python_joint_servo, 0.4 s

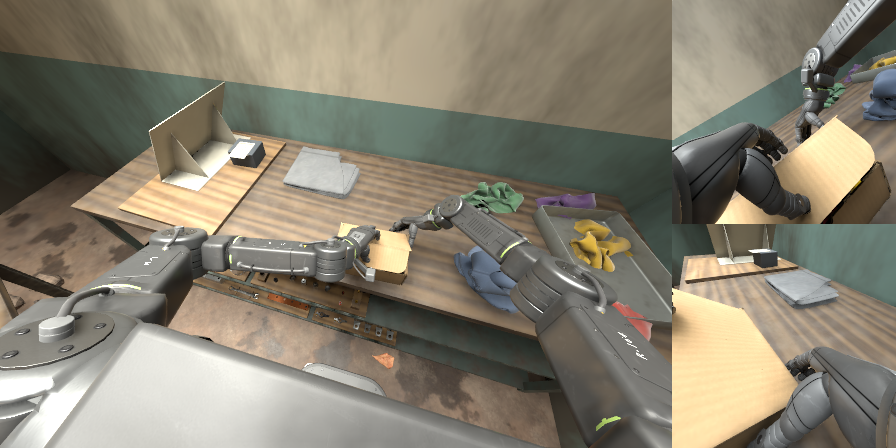R joints 60 20 -81 43 109 -56 -16, 568 -80 865, -51 29 -81, 76 59 -27, 81, tips 16 -14 102, 18 89 104, 3 89 105, -10 90 102, -24 88 86. L joints 45 36 -83 119 -3 -62 87, 463 5 951, 25 -30 -92, -94 17 -31, 55, tips 14 -5 105, 18 -73 105, 3 -73 105, -11 -73 102, -23 -75 92. Torso joints 825. Base. Head 15 53. Camera 125 19 1487, 59 15 -80, 25 -97 0
right.servo_j([1.052, 0.343, -1.406, 0.757, 1.906, -0.974, -0.286])
right.gripper.move(0.081)
right.move_thumb(0.016, -0.014, 0.102)
right.move_index(0.018, 0.089, 0.104)
right.move_middle(0.003, 0.089, 0.105)
right.move_ring(-0.010, 0.090, 0.102)
right.move_little(-0.024, 0.088, 0.086)
left.servo_j([0.790, 0.635, -1.443, 2.080, -0.044, -1.087, 1.515])
left.gripper.move(0.055)
left.move_thumb(0.014, -0.005, 0.105)
left.move_index(0.018, -0.073, 0.105)
left.move_middle(0.003, -0.073, 0.105)
left.move_ring(-0.011, -0.073, 0.102)
left.move_little(-0.023, -0.075, 0.092)
torso.move(0.825)
base.move(0.000, 0.000, 0.000)
head.move(0.254, 0.919)

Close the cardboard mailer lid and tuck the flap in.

right.servo_j([1.037, 0.342, -1.400, 0.753, 1.907, -0.955, -0.304])
right.gripper.move(0.075)
right.move_thumb(0.006, -0.003, 0.104)
left.servo_j([0.739, 0.592, -1.441, 1.939, -0.201, -1.015, 1.588])
left.gripper.move(0.054)
left.move_thumb(0.012, -0.006, 0.104)
left.move_index(0.018, -0.072, 0.105)
left.move_ring(-0.011, -0.072, 0.102)
left.move_little(-0.023, -0.076, 0.092)
